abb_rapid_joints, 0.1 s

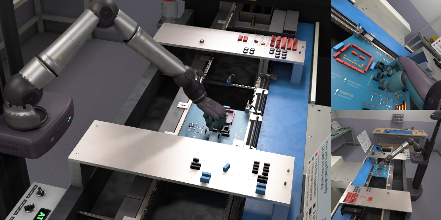R joints -51 57 -27 81 -16 17 59, 621 310 163, 3 -1 -100, 100 -6 3, 5, tips 15 33 124, 15 61 125, 7 44 66, -10 42 59, -22 41 54. Torso joints 744. Base. Camera 826 -1076 1196, -22 79 -57, 96 28 1
MoveAbsJ [-51.4,56.7,-26.6,80.8,-16.1,17.1,59.4], vmax, fine, tool0;
g_MoveTo 4.7;
Set_thumb [15.0,32.7,123.7];
Set_index [15.4,61.0,125.4];
Set_middle [6.9,43.7,66.2];
Set_ring [-9.9,41.8,58.9];
Set_little [-21.6,40.6,53.7];
Set_torso [744.2];
Set_base [0.0,0.0,0.0];

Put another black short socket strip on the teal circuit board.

MoveAbsJ [-51.4,57.0,-26.6,80.6,-16.0,17.0,59.6], vmax, fine, tool0;
g_MoveTo 0.0;
Set_thumb [15.4,38.1,123.0];
Set_index [16.3,55.3,124.0];
Set_middle [6.8,43.7,66.1];
Set_ring [-10.0,41.9,58.6];
Set_little [-21.3,40.7,53.8];
